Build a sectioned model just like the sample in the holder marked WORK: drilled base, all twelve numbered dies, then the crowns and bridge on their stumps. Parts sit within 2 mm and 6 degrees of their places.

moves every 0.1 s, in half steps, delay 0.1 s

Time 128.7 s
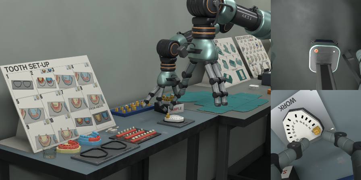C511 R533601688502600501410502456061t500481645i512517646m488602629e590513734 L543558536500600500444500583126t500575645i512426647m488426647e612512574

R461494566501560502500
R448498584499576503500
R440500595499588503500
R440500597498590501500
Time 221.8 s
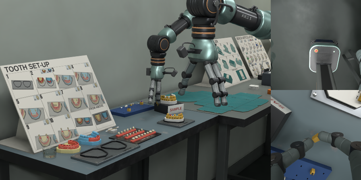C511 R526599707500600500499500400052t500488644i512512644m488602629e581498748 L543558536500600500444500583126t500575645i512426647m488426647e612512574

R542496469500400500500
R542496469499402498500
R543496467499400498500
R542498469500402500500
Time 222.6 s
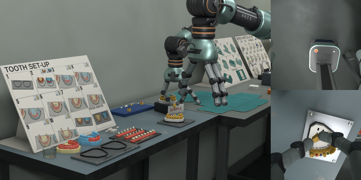C511 R543599694500600500599500485052t500488644i512512644m488602629e596506742 L543558536500600500444500583126t500575645i512426647m488426647e611512574

R518508487500458500500
R509510495500482500500
R504520499500494500500
R502528499
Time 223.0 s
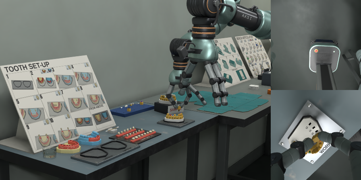C511 R546601692500600500599500511052t500488644i512512644m488602629e600509739 L543558536500600500444500583126t500575645i512426647m488426647e611512574

R504520499
hold
hold
R503498501
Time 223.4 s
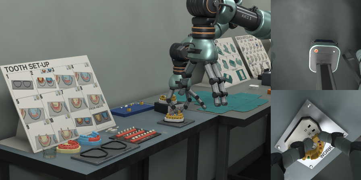C511 R546605692500600500599500512052t500488644i512512644m488602629e601510737 L543557536500600500444500583126t500575645i512426647m488426647e611512574

hold
hold
R504498499500498504500
R506498498497496510500
R506500500
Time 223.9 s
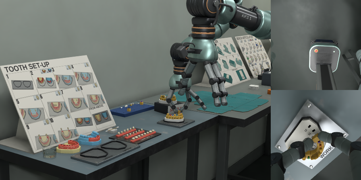C511 R546605692497600499599503513052t500488644i512512644m488602629e602510737 L543558536500600500444500583126t500575645i512426647m488426647e611512574

hold
R502502499
R500504500
R500506500
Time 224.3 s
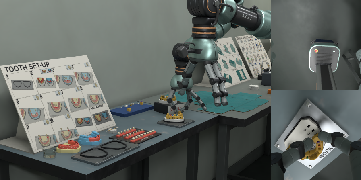C511 R547606692496600499599504513052t500488644i512512644m488602629e603510737 L543558536500600500444500583126t500575645i512426647m488426647e611512574

R502508499
R504508499
R502506499
R502502499
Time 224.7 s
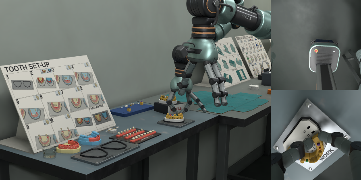C511 R547608692496600499599504514052t500488644i512512644m488602629e603511736 L543557536500600500444500583126t500575645i512426647m488426647e611512574

hold
hold
Rt500499500i500501500
hold
Ri500501500
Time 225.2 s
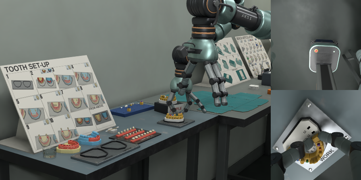C511 R547608692496600499599504514053t500487644i512513645m488602629e603511736 L543558536500600500444500583126t500575645i512426647m488426647e611512574

Rt500499500i500501500
Rt500499500
Ri500501500
Rt500498500i500502500
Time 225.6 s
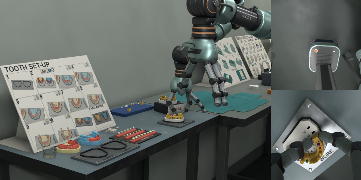C511 R547608692496600499599504513058t500484644i512516645m488602629e603511736 L543558536500600500444500583126t500575645i512426647m488426647e611512574

Ri500503501
Rt500498500
Rt500498501
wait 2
R503482501t500499500
R503464501500502500500t500499500
R499454503500508500500
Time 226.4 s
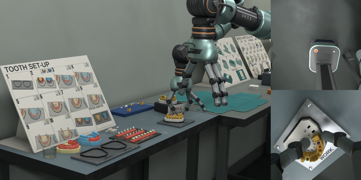C511 R547604692496600499599504513060t500482645i512516645m488602629e603509738 L543558536500600500444500583126t500575645i512426647m488426647e611512574

R492454507500520500500t500499500
R480462516500544500500
R471470524500568500500
R464480530500584500500
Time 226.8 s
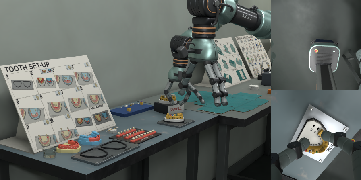C511 R543597695496600500598504483061t500481645i512516645m488602629e595503745 L543558536500600500444500583126t500575645i512426647m488426647e611512574

R460486536500594500500
R461494538500596500500
R463498539500598500500
R465498539498598501500
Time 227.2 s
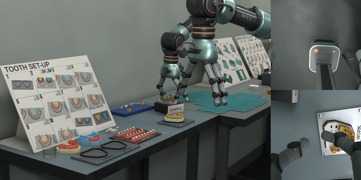C511 R534595703498600502565503424061t500481645i512516645m488602629e585497750 L543558536500600500444500583126t500575645i512426647m488426647e611512574

R466498540498602501500
R469498542500598500500
R469498544500598500500
R469498544498598501500
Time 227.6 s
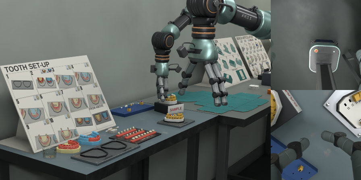C511 R526595712500600503496503400061t500481645i512516645m488602629e577491752 L543557536500600500444500583126t500575645i512426647m488426647e612512574

R472500545498598501500
R474500546501598502500
R477498547501600502500
R480498548499598503500
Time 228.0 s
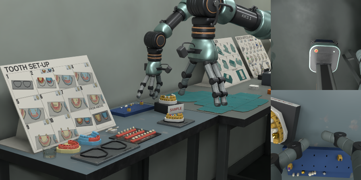C511 R520596722501600502430502428061t500481645i512516645m488602629e572486753 L543558536500600500444500583126t500575645i512426647m488426647e612512574

R480498548498598501500
R482498549500598500500
R481498552501600502500
R485500552501598502500
